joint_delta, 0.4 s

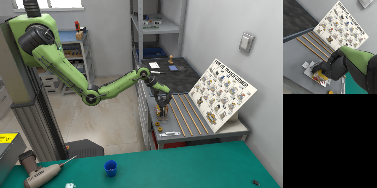R joints 31 11 86 -79 1, 638 -267 938, 1 -15 -99, 99 -11 2, 21, tips 15 29 124, 24 65 125, 7 65 126, -10 35 65. Torso joints 757. Base. Camera 333 -1028 1519, 20 82 -54, 97 -24 -1

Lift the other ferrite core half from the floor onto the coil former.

R493499494514501485t504531486i498483494m498484492r500500500 B500500500
